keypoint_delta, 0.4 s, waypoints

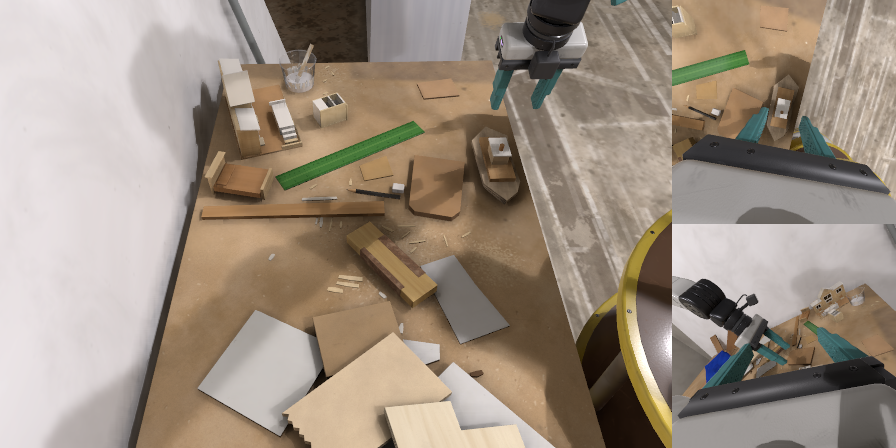R 390 427 823, -91 23 -35, -25 37 89, 110. L 276 548 714, 0 97 26, 100 0 0, 55. Camera 714, -2 77 64, 100 3 0

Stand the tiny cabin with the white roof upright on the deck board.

R500500500499501501499500501 L500490500500501499500501499
